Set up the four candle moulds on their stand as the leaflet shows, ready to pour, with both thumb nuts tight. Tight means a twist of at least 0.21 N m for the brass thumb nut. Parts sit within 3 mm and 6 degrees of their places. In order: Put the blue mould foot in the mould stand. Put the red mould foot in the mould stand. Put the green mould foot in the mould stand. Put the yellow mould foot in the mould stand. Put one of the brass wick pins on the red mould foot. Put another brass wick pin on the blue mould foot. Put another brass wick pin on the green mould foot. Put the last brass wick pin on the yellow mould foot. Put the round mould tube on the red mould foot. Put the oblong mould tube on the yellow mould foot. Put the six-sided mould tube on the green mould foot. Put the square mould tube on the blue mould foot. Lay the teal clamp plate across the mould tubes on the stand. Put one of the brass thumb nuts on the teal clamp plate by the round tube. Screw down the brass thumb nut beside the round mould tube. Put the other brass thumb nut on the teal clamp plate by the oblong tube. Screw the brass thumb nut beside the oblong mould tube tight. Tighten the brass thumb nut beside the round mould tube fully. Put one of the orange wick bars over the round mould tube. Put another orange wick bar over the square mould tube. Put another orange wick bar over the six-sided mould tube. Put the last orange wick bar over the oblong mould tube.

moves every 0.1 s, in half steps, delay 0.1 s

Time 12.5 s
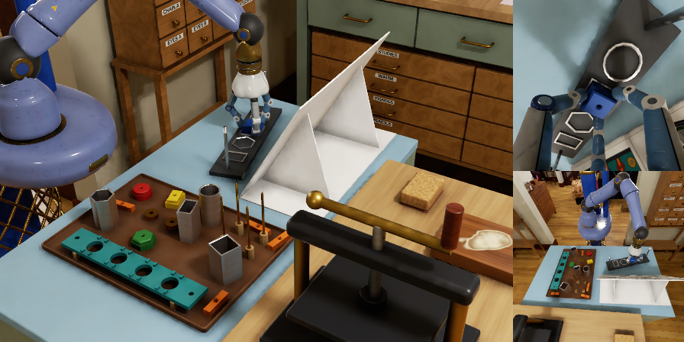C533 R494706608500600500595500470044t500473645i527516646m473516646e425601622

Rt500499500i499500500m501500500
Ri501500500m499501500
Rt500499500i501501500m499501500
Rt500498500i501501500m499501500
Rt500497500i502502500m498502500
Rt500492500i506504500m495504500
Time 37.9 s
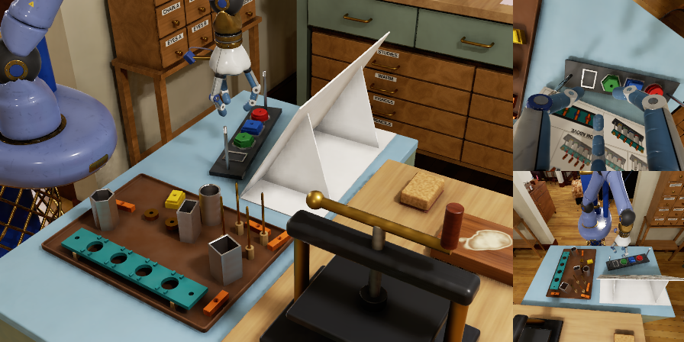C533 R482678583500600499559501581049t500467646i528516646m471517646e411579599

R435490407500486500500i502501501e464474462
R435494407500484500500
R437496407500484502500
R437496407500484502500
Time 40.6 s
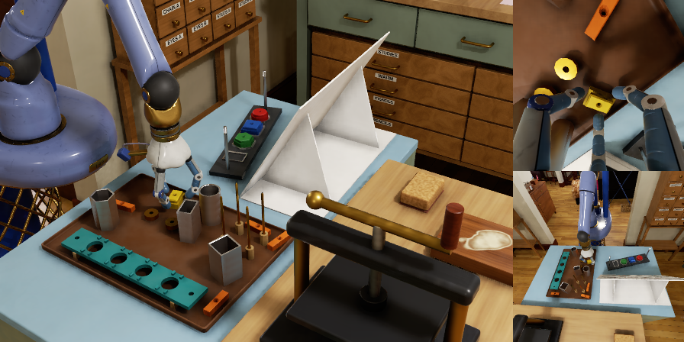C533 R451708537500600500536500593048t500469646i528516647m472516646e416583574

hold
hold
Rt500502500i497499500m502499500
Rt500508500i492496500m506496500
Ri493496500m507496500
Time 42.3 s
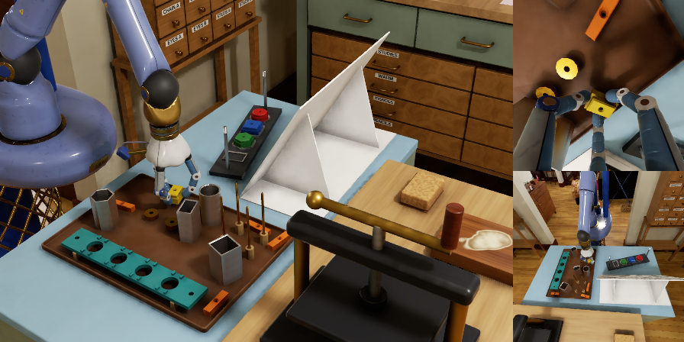C533 R451705537500600500536500593029t500478645i519510645m478512646e413581575

R512406515502518500500
R520414524502528500500e464476535
R525440531500534502500i484494493e483488532
R527464533500536502500e495496526
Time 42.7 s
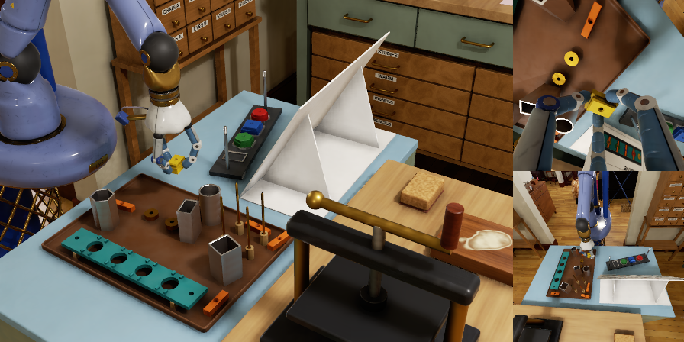C533 R454685541501600500550499587029t500478645i519510645m478512646e403573583

R525480533500538502500
R525484533502538500500
R525486533502538500500
R527488533500538500500
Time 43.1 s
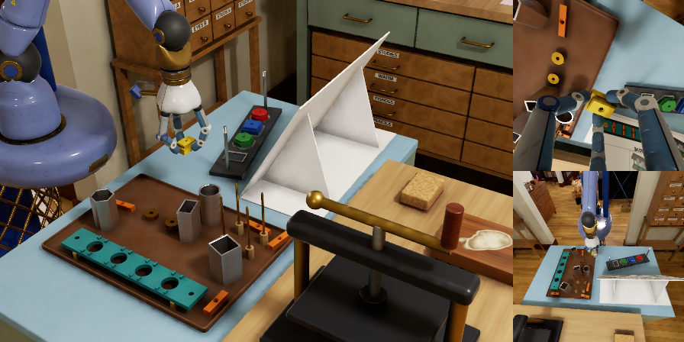C533 R460680548500600500572500569029t500478645i519511645m478512646e403573587

R525488533500536500500
R525486533500536500500
R525486533500538500500
R525488533500538500500i484494493m519492492
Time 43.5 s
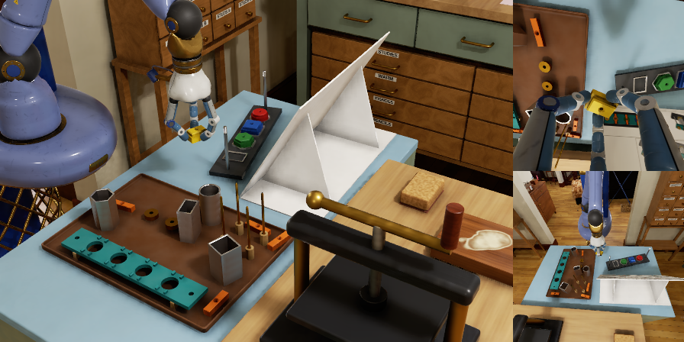C533 R464678554500600500586500550029t500479645i519511645m478512646e404574591

R525488533502536500500
R525488533502536500500e511510525
R525486533500538500500
R525486533500538500500
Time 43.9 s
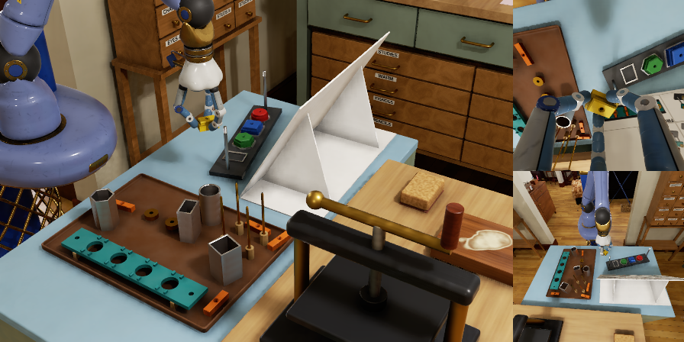C533 R470675561499600501597500525029t500479645i519511645m478512646e406575595

R523488531500536502500
R525488533500536502500i483495493m519491491
R525486533500536500500
R525488531500536500500
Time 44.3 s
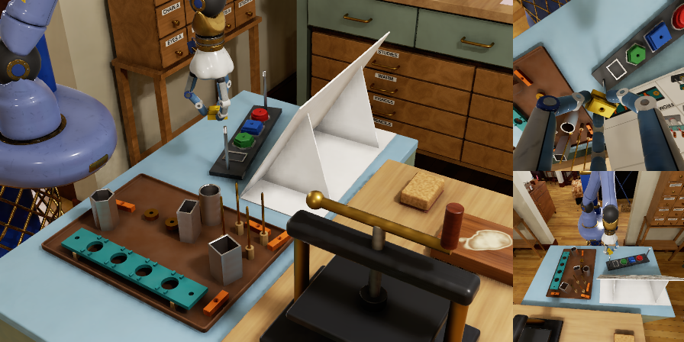C533 R475672569498600500600502497029t500479645i519511646m478512646e408577600

R525494533500538500500
R525508533500536500500
R519540528500532500500
R516574520500524500500
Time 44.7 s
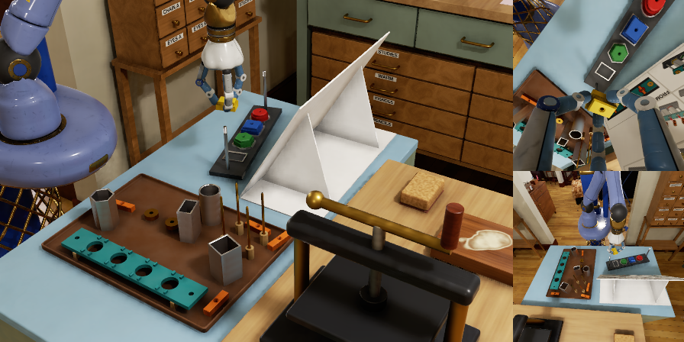C533 R481673576498600501595502467029t500479645i519511646m478512646e412582606

R509596511500514500500e540538520
R504602504e541540516
R500594500e535536508
R498578498500500498500e528528501
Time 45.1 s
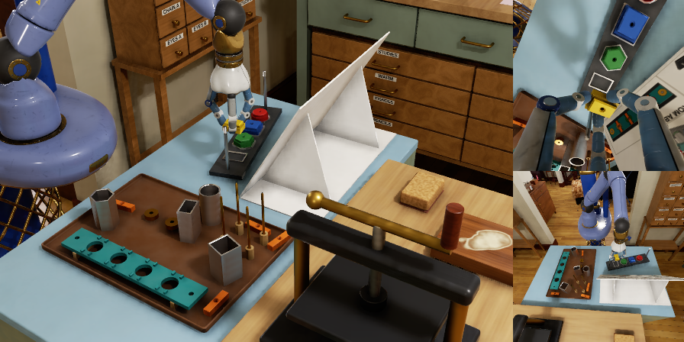C533 R483693579497600501591503459029t500479645i519511646m478512646e421590609

R498554498t499509496m520492490e520520500
R498536500
R498518500
hold
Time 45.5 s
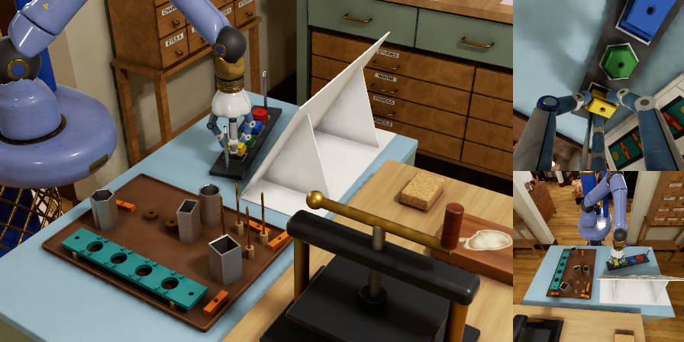C533 R482704579498600501591502459029t500479645i519511646m479512646e425594609

R500498500i482495492m519492491
hold
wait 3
R498500500500498498500t499508497
R498504502498496496500
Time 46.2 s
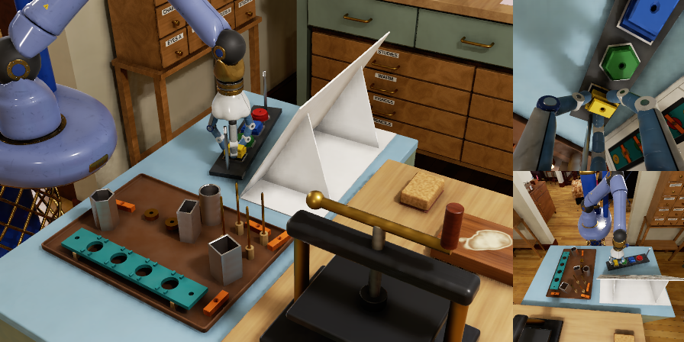C533 R482704578498600501591502459029t500479645i519511646m479512646e424593609

R498506502499494494500
R498508502499494494500
R498508500
R500508502500498498500
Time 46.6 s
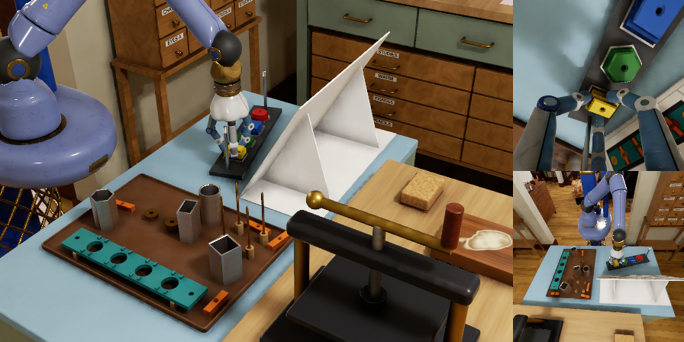C533 R482705579502600500593498462029t500479645i519511646m479512646e423593609

R500508500
R500510500
R500508500
R500500500
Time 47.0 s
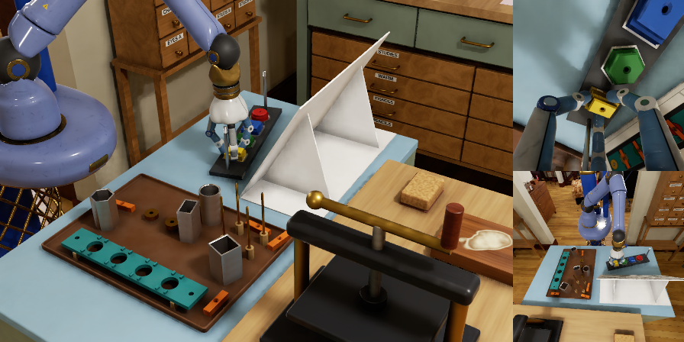C533 R482707579503600500593497463029t500479645i519511646m479512645e424593608

hold
Rt499507497i482496492m519493491
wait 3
Rt499505498i488496495m514495495
Rt500501500i496499499m504499499
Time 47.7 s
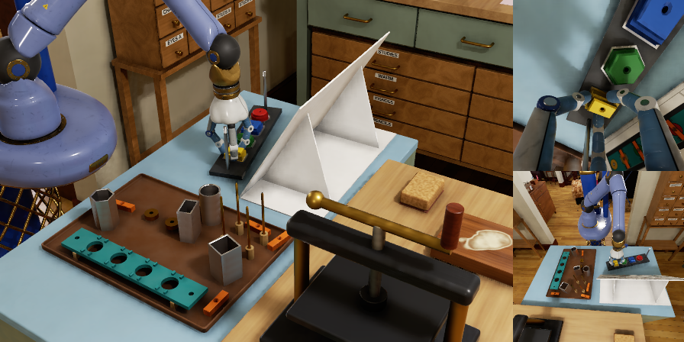C533 R482707579503600500593497463029t500479645i519511646m478512645e424593608

Rt500499500i501500500m499500500
R500500500t500499500i501501500m499501500
Rt500498500i501501500m499501500
Rt500498500i501502500m498501500
Rt500494500i505504500m495503500
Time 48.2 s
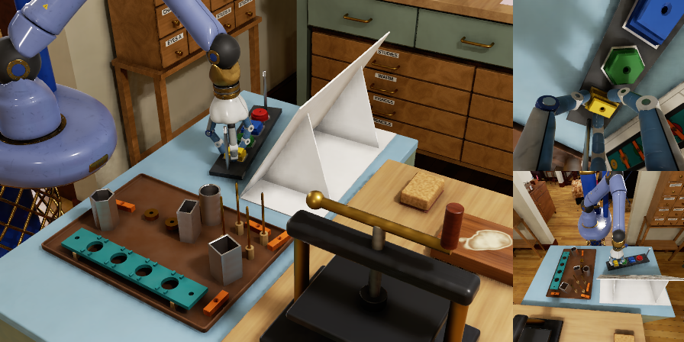C533 R482707579503600500593497463033t500477646i521512646m477513646e424593608

Rt500493500i506504500m494504500
Rt500494501m495503501
Rm499501501
R500496500m501500501
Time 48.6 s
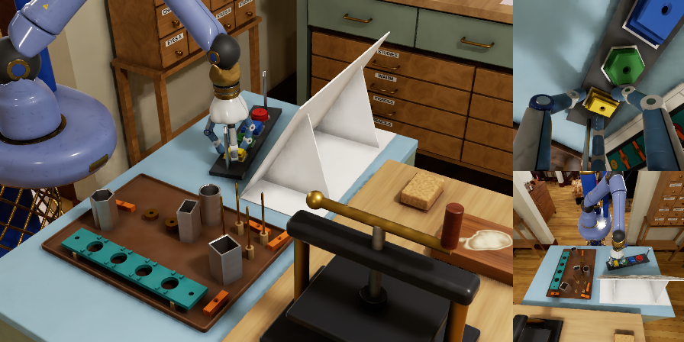C533 R482707579503600500593497463046t500470646i526516646m471516646e424593608

R500480500
R500458500
R500430500
R498410496
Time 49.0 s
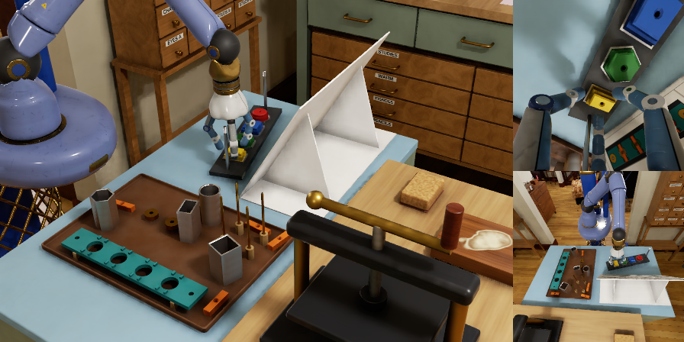C533 R482701579503600500593497463047t500469647i527516646m472516647e420589608

R502402484
R503404468500500502500e473474487
R506414446
R507430428t500503500i498498501m503498500
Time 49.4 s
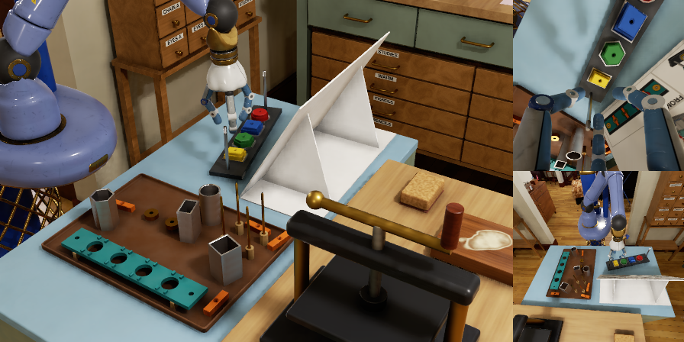C533 R483680574503600500593497463047t500469647i527516646m472516647e413582605

R509452408500500502500t500509500i493496501m508495500
R510470401t500511500i490494500m510494500
R511482397500500502500t500503499i496498498m504497498
R511488395t500508497i490494495m510494495
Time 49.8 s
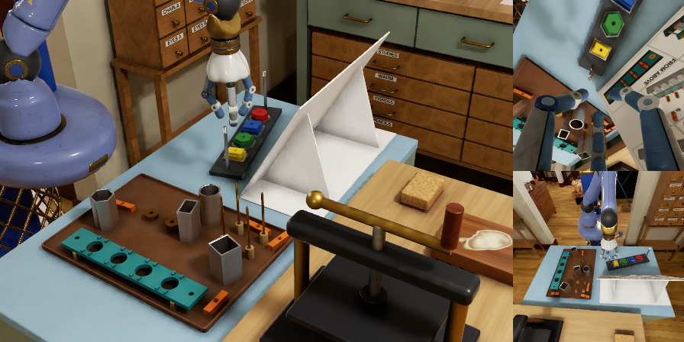C533 R484671555502600500593498463030t500478647i520512647m480512647e418584595

R511492395500502502500t500501500i499499500m501500500
R511492397t500505499i494497499m506497499e538534446
R511492397t500508497i491495496m510495496
R511492395498500500500t500499501i501501501m499500501
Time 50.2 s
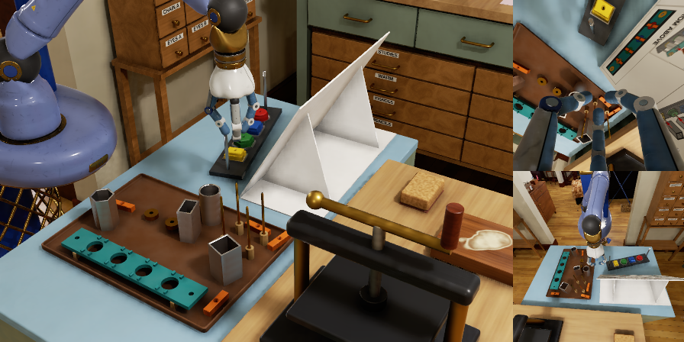C533 R487669533500600501593500462019t500482645i515509645m485509645e426591582

R511492395t500500501i500500501m500500501
R518492399t500495503i506503504m494503504
R537494413498500500500m496502502
R554498429
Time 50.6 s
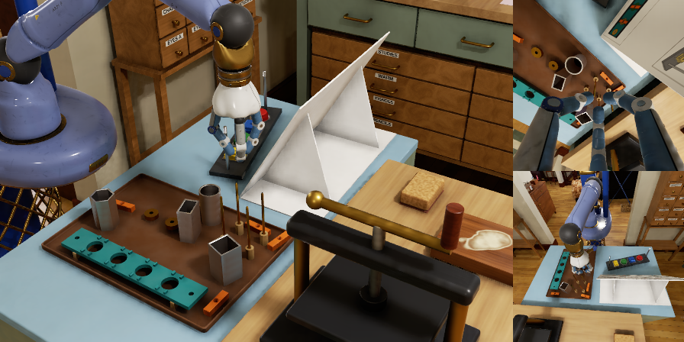C533 R489667513500600500593500462018t500482646i515509645m486508645e430599569

R551518451t500499500
R535540471500500498500
R521544488
R508534497
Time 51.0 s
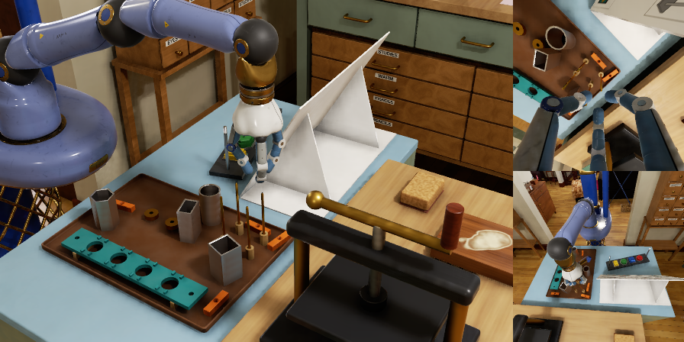C533 R499672502499600500593501462023t500480647i517510647m483510647e435619551

R502518500
hold
R500500500
hold
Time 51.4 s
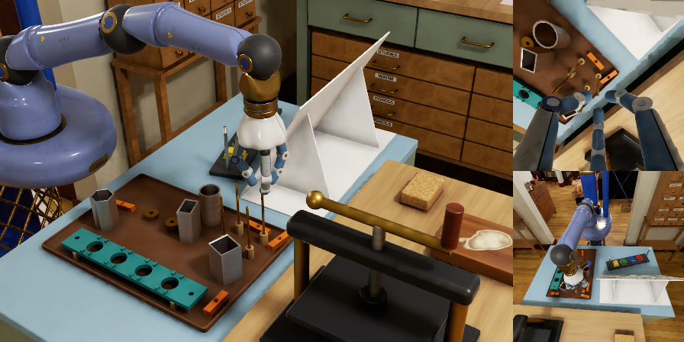C533 R499675502500600500593500462023t500480647i517510647m483510647e436619552

hold
hold
hold
R500512500
R498524498
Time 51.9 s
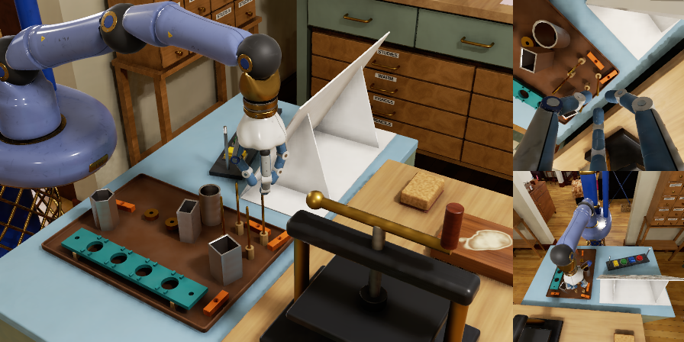C533 R499676502500600500593500462023t500480647i517510647m483510647e436618552

R498534498
R498538500
R498532502
R500522500
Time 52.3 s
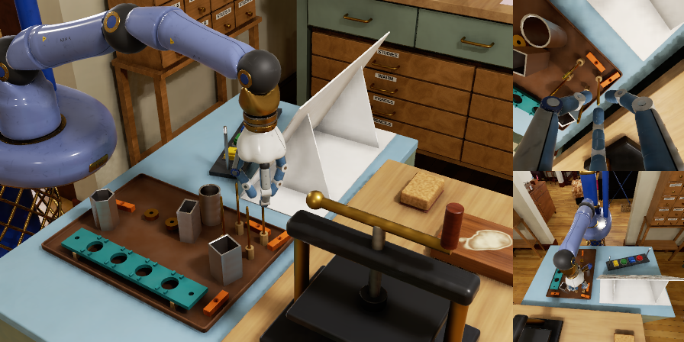C533 R499684501500600500593500462023t500480647i517510647m483510647e437619554

R500510500
hold
hold
Rt500503500i497499500m503499500
Rt500505500i495497500m505498500
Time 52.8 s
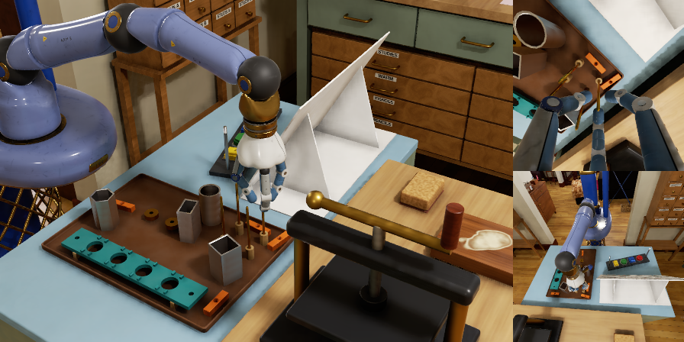C533 R499685501500600500593500462023t500480647i517510647m483510647e437619554

Rt500505500m505497500
Rt500505500i495497500m505497500
Rt500505500i495497500m505497500
Rt500505500i495497500m505497500
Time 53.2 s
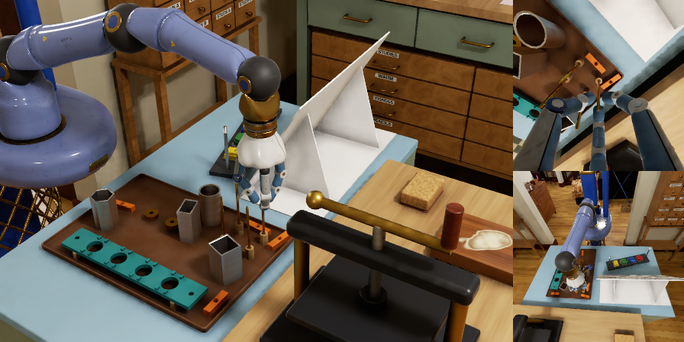C533 R499685501500600500593500462011t500487647i512507647m489507647e437619554

Rt500505500i495497500m505497500
Rt500505500i495497500m505497500
Rt500501500i497499499m502499499
Rt500504497i493496495m506496495
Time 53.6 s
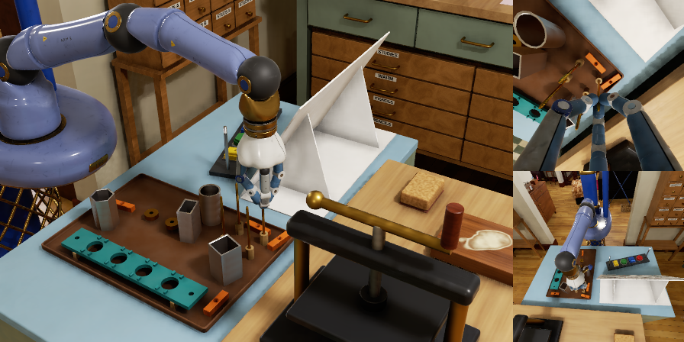C533 R499685501500600500593500462002t500491647i508505648m492505648e437619554

Rt500505496i492495494m508495494
Ri493496495
Rm507497496
hold
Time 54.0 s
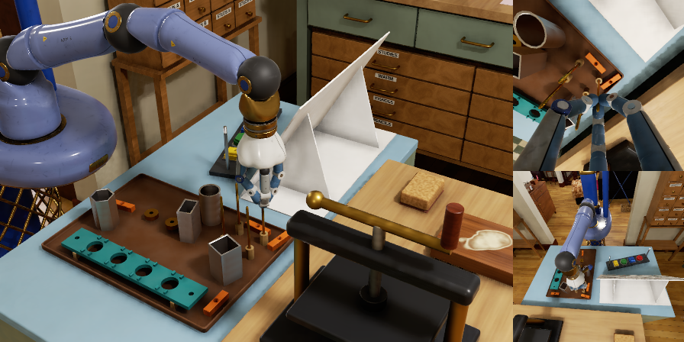C533 R499685501500600500593500462001t500491646i507504646m493504646e437619554

R500498500
R500496500
R500496500
R500496500
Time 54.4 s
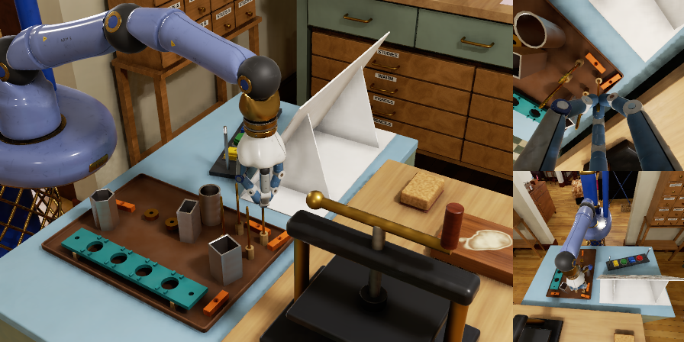C533 R499685501500600500593500462001t500491646i507504646m493504646e437619554

R500496500
R500492500
R500478500
R498458502
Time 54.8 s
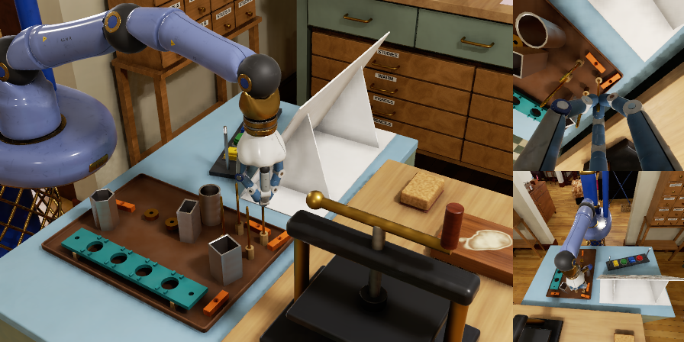C533 R499683501500600500593500462001t500491646i507504646m493504646e436619554

R493434511
R485420527e491452531
R468440557e486420575
R453472584e475402604
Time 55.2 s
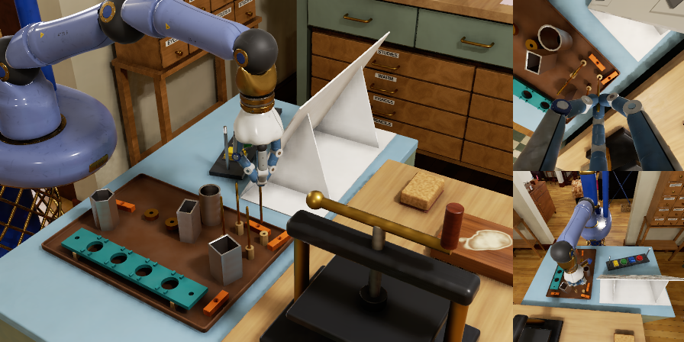C533 R498672504500600500593500462001t500491646i507504646m493504646e435613556

R446492599e463406607
R449496601502498502500e458422594
R463498605e459442582
R475498608500498502500e460454574
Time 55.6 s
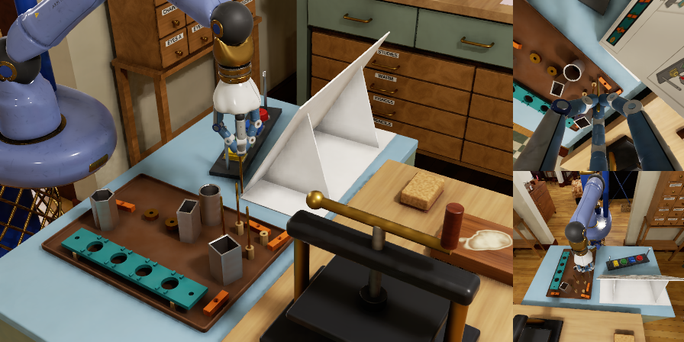C533 R487668526501600500593499463001t500491646i507504646m493504646e426590582

R491498612500498502500e467468565
R503496611502498502500e474480558
R513498610502498502500
R517498610
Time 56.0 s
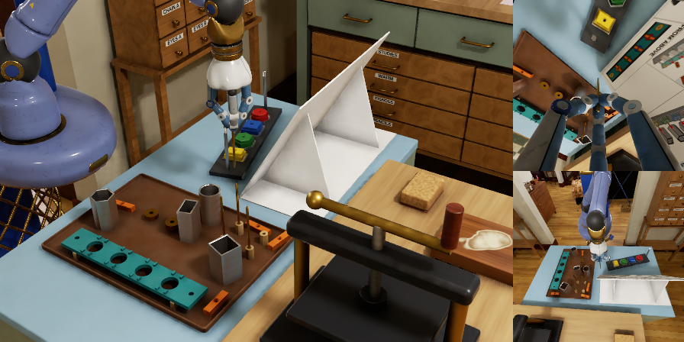C533 R485667546501600500593499464001t500491646i507504646m493504646e420585592

R519496611502498502500
R519496611
R519496609502498500500
R519496609m506496497e493506546
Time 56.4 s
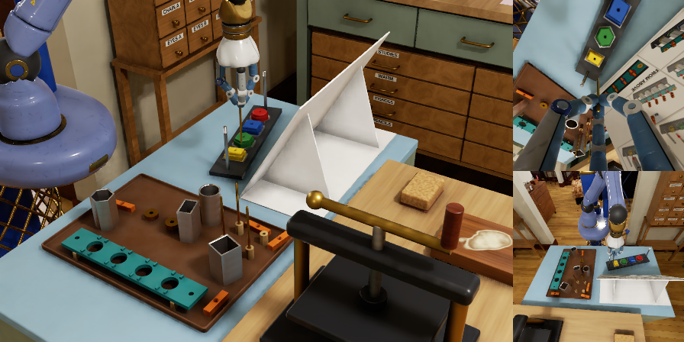C533 R489667570500600501594500465001t500491646i507504646m493504646e417584602

R519496609500498500500
R521498611500496500500
R519498609
R519496609502498500500
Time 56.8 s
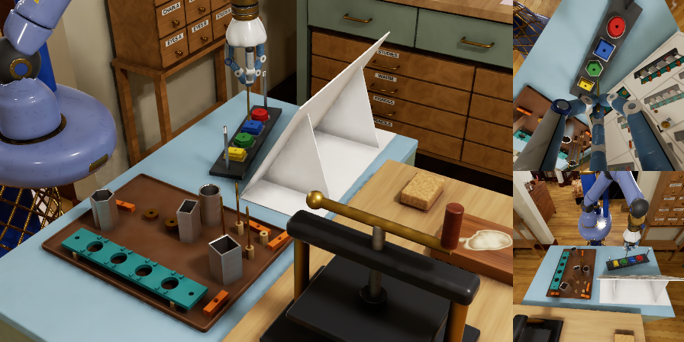C533 R493666594500600500594500467001t500491646i507504646m493504647e416586611

R519496609502498500500
R517500604
R512520578e509528533
R509538549
